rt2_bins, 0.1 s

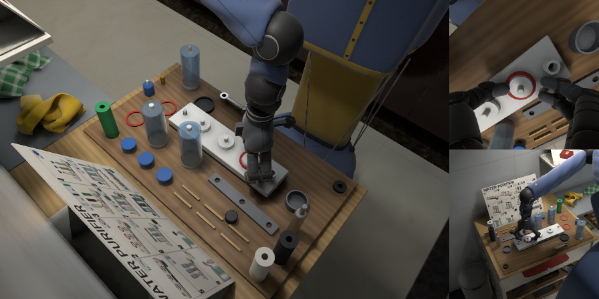R 640 25 50, 1 1 -100, 70 71 1, 53, tips 0 -37 158, 15 38 165, -15 38 165. Camera 1069 230 760, -48 -32 -82, -60 80 4

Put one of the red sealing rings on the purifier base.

0 128 128 126 128 128 128 150 128 128 129 128 128 128 128 128 128
